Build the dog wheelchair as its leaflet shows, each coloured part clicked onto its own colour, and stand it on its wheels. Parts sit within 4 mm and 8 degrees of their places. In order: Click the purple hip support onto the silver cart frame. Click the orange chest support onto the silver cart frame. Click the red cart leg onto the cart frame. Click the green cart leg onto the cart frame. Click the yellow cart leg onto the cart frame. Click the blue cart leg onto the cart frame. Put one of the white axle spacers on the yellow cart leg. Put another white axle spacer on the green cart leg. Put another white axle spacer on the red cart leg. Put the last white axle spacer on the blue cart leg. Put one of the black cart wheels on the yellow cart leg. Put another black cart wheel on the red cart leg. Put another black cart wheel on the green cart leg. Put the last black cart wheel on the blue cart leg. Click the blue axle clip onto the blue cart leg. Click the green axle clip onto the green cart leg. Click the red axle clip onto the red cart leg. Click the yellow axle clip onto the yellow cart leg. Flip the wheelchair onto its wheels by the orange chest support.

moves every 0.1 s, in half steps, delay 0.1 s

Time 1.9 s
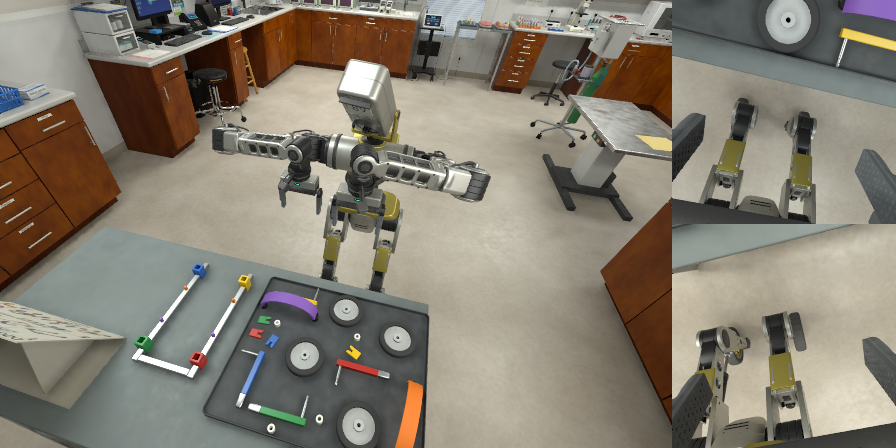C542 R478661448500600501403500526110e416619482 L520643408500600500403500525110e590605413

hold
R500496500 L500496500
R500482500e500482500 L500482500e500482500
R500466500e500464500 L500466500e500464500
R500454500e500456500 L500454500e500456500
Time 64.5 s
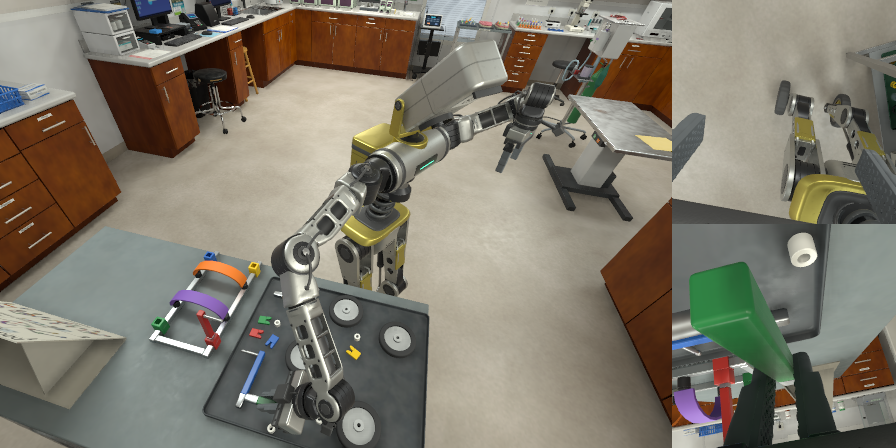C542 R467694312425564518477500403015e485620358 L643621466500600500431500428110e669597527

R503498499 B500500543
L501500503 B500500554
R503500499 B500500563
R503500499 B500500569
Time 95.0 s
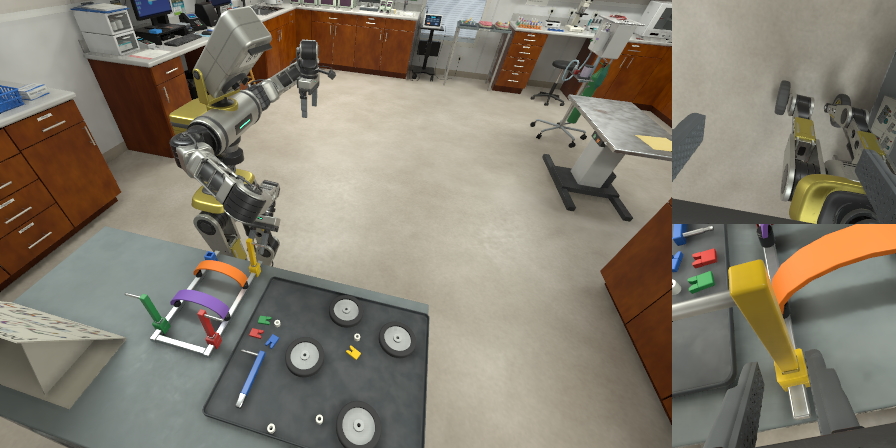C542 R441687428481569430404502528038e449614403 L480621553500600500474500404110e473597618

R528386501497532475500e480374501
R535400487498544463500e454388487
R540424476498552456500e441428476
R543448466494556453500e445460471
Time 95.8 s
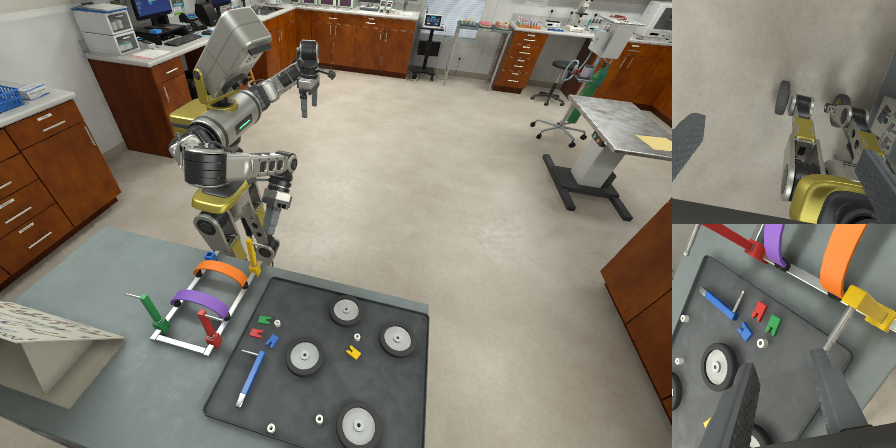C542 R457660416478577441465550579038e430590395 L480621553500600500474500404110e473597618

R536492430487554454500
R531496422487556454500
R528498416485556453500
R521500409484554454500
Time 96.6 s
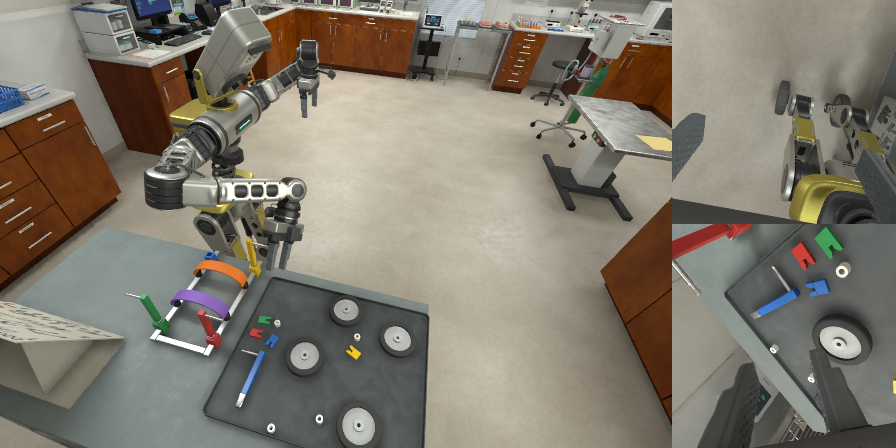C542 R466660376483577439567555551038e411599385 L480621553500600500474500404110e473597618

R488520383479552455500e453544484
R478528379476552456500e455542488
R471534379476550456500e460544491
R463548384475546458500e466536494
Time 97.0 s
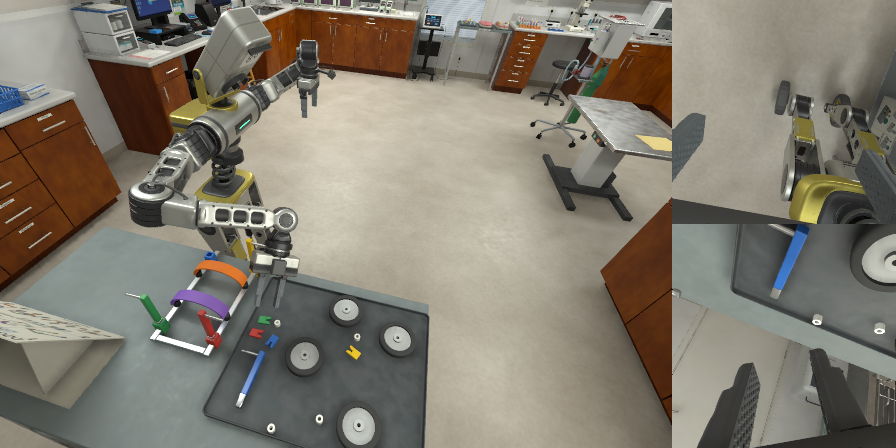C542 R462666350482573434594532510038e402608382 L480621553500600500474500404110e473597618

R458562392476540460500
R460578407478534467500
R463594424484528473500
R473600449489518481500
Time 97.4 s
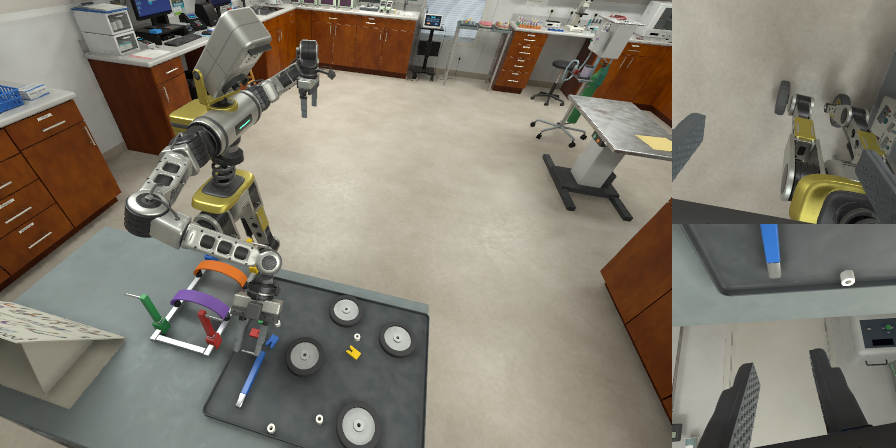C542 R452685328480566427597505478038e400614382 L480621553500600500474500404110e473597618

R483596470493510488500
R493580488496504495500
R499558497
R500532500500500500500
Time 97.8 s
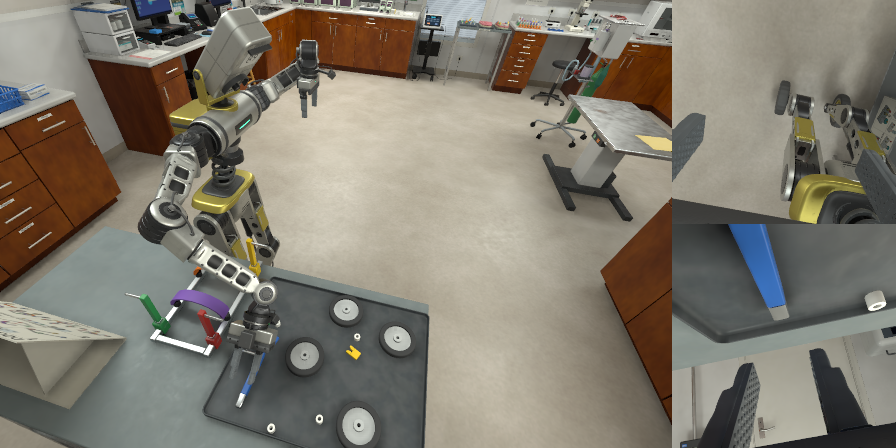C542 R450699325480564426597500474038e407619383 L480621553500600500474500404110e473597618

hold
hold
hold
R502514501501500498494
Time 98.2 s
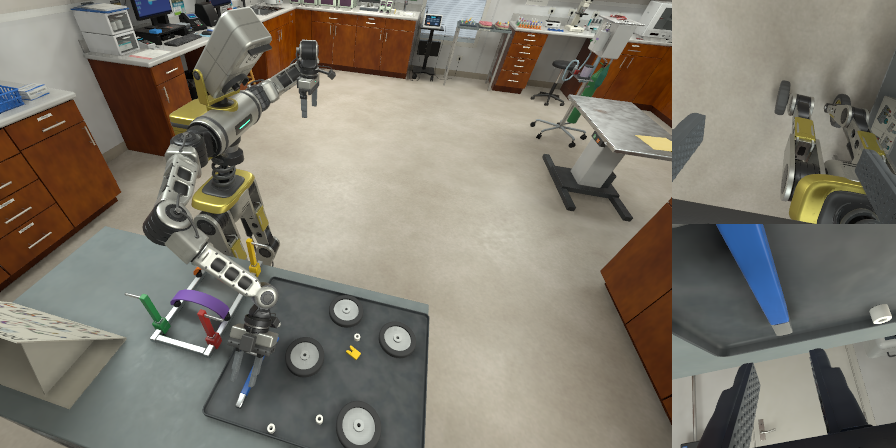C542 R450700325480564426597500474038e408620383 L480621553500600500474500404110e473597618

R504530500
R504540500
R502544501
R502538501
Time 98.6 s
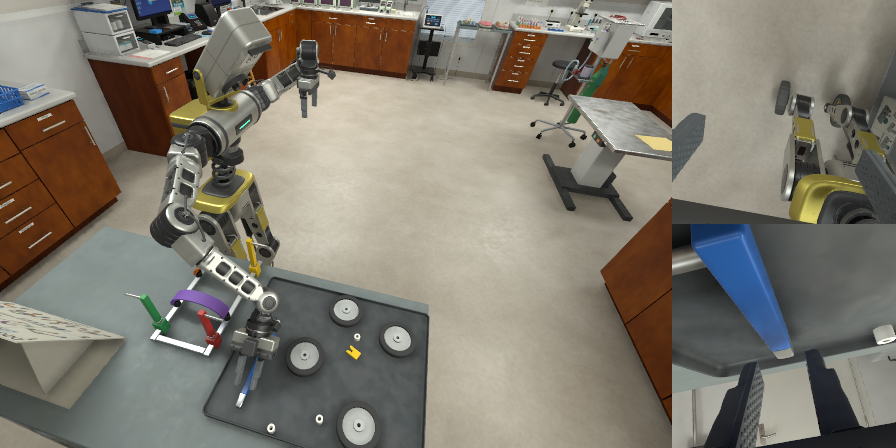C542 R451709325480565426597500474032e412624384 L480621553500600500474500404110e473597618

R502526501
R500512500
R500504500
hold
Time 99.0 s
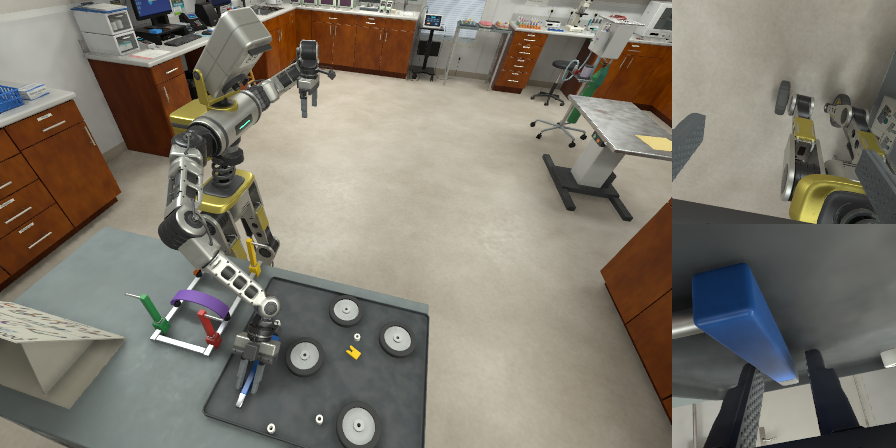C542 R451712325480565426597500474032e414626385 L480621553500600500474500404110e473597618

hold
R500500500500500500468
hold
hold
hold
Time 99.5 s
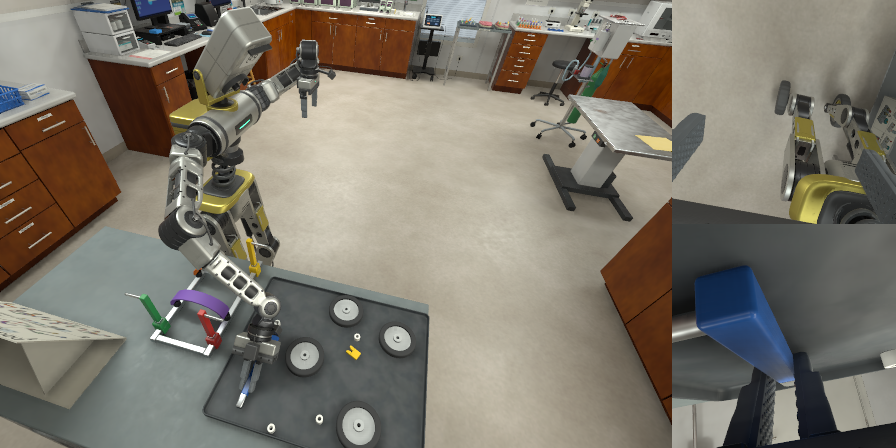C542 R451712325480565426597500474015e414626385 L480621553500600500474500404110e473597618

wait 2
R500486500
R500468500
R500444500
R498426499
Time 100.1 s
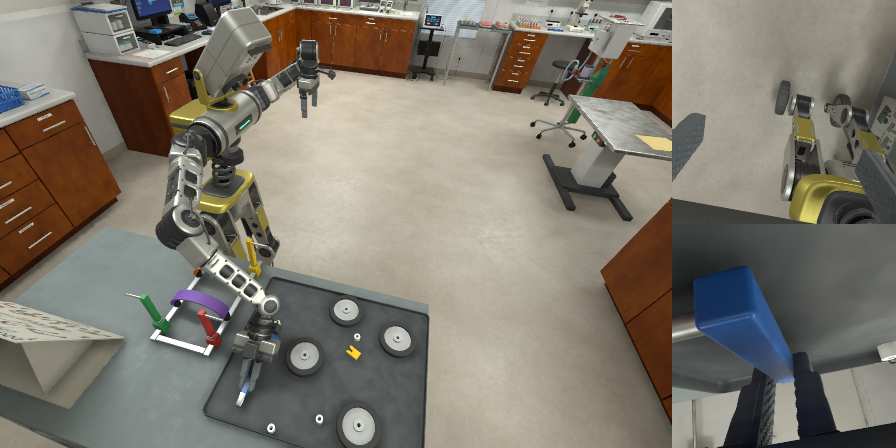C542 R451707325480565426597500474015e410622383 L480621553500600500474500404110e473597618

R498410499
R500406500
R500426500
R500454500
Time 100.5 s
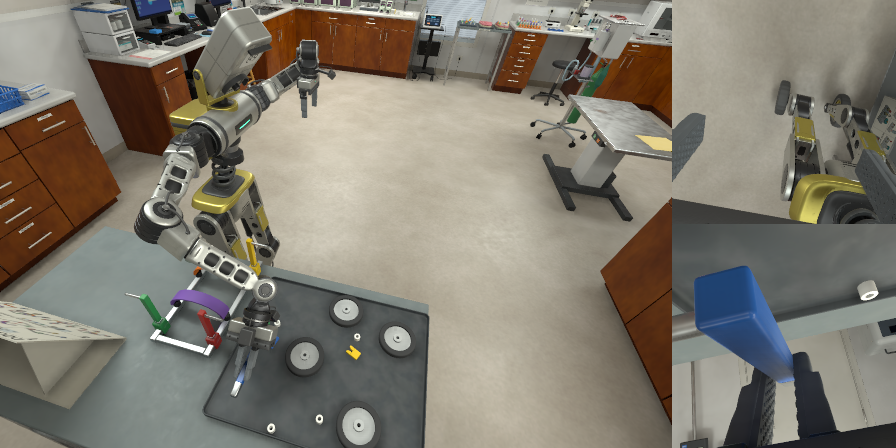C542 R451688325481565426597500474015e400617382 L480621553500600500474500404110e473597618

R499480497
R501494498
R500500500
hold
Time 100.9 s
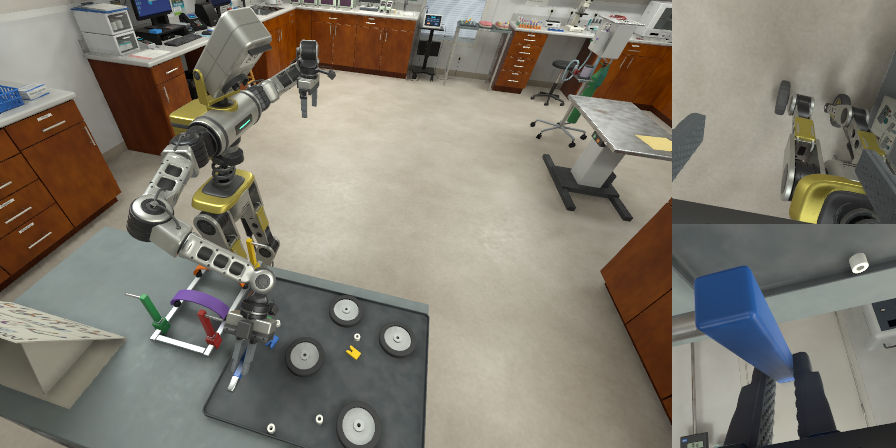C542 R451684325480565426597500474015e399616382 L480621553500600500474500404110e473597618

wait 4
R500502500
hold
hold
hold
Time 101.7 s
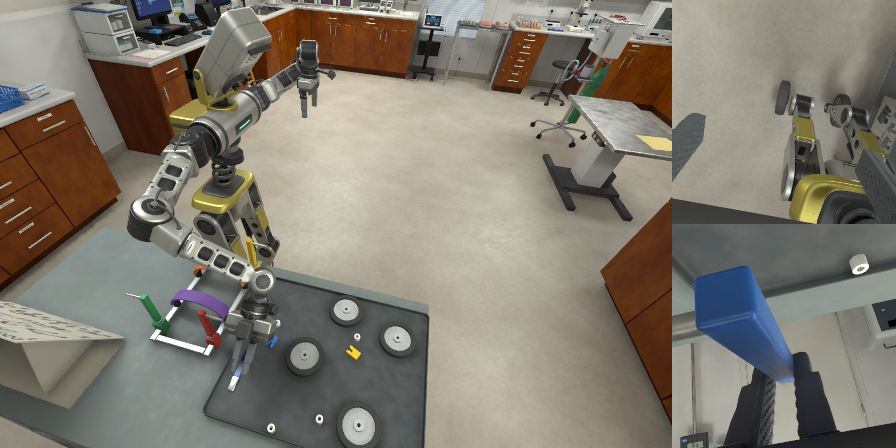C542 R451685325480565426597500474015e399616382 L480621553500600500474500404110e473597618

B503500500
B510500500
R500500500 B522500500
B533500500
B543500500
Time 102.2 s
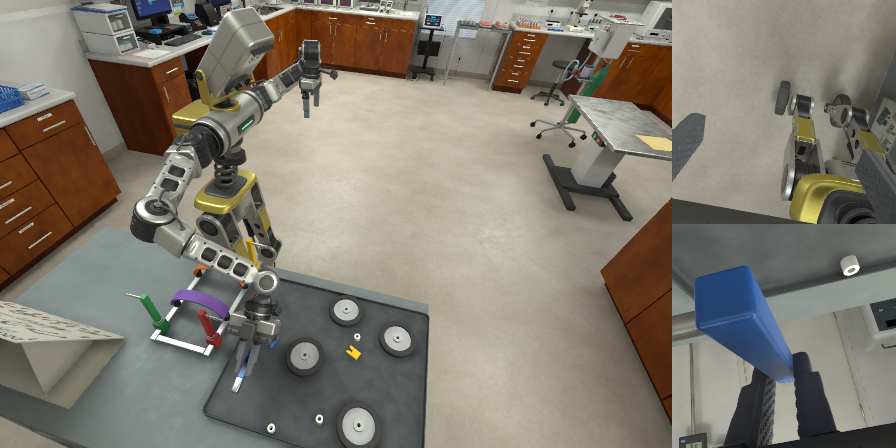C542 R456684323481565426597499474015e407616380 L485621552500600500474500404110e481597616

B552500500
B558500499
B562500499
B565500500
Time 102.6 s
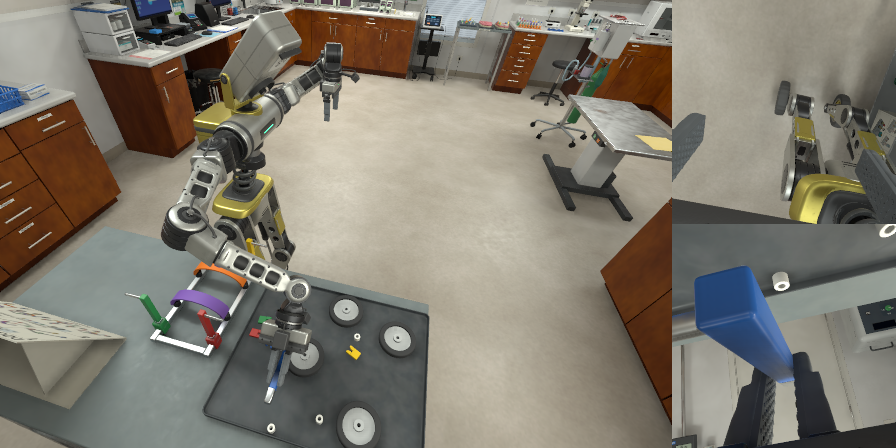C542 R479684317480565426597500474015e431616373 L508621545500600500473500404110e505597609

B566500500
B564500500
B560500499
B554500499
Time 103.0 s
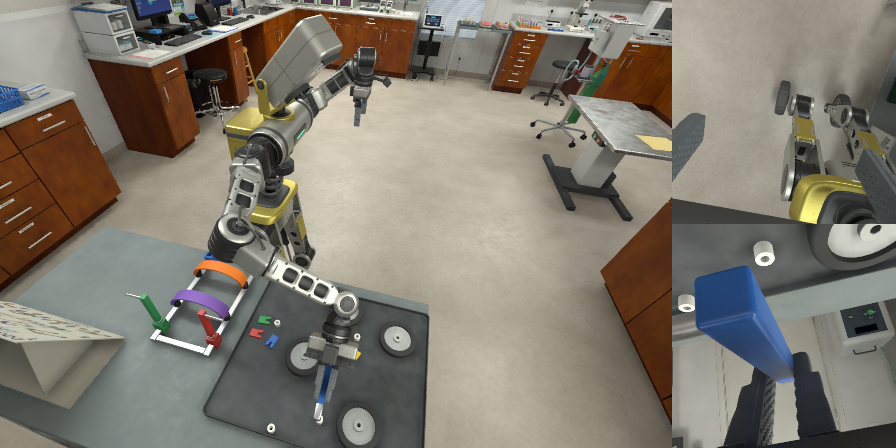C542 R509685308480565426597500474015e458616365 L539621537500600500473500404110e532597602

B547500500
B538500500
B528500500
B517500500
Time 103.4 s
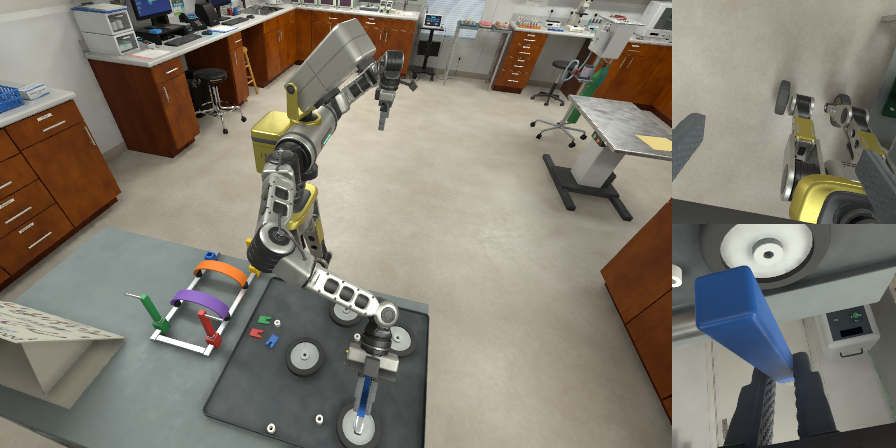C542 R525685304480565426596500474015e475616361 L555621532500600500473500404110e549597597

B507500499
B501500493
B499500483
B499500471
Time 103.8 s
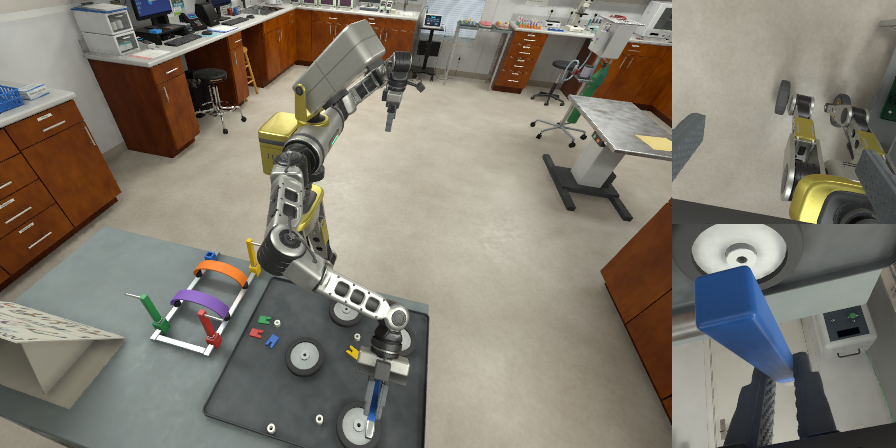C542 R525684303479565427596500472015e473616360 L558621531500600500472500404110e553597595

R498500499 L501500498 B500500460
B501500450
R498500499 B501500442
L501500498 B500500435
